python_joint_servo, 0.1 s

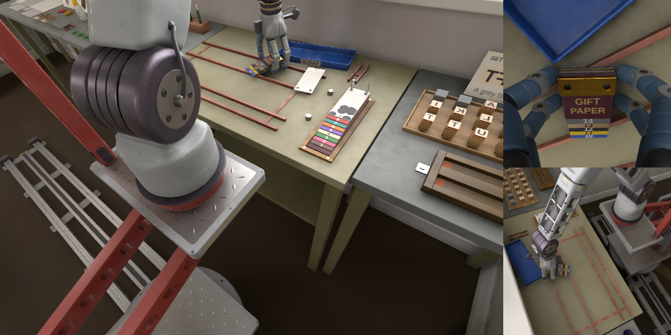R joints -14 36 113 1 31 130, 796 127 799, 0 1 -100, -45 -89 0, 61, tips 19 -38 146, 18 39 147, -18 38 147, -18 -38 146. Torso joints 354. Base. Camera 174 -321 1225, 43 44 -78, 60 -79 -11
arm.servo_j([-0.248, 0.635, 1.967, 0.013, 0.541, 2.276])
arm.gripper.move(0.061)
arm.move_thumb(0.019, -0.038, 0.146)
arm.move_index(0.018, 0.039, 0.147)
arm.move_middle(-0.018, 0.038, 0.147)
arm.move_ring(-0.018, -0.038, 0.146)
torso.move(0.354)
base.move(0.000, 0.000, 0.000)

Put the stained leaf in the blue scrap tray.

arm.gripper.move(0.064)
arm.move_thumb(0.019, -0.039, 0.146)
arm.move_index(0.018, 0.040, 0.146)
arm.move_middle(-0.018, 0.040, 0.147)
arm.move_ring(-0.018, -0.040, 0.146)
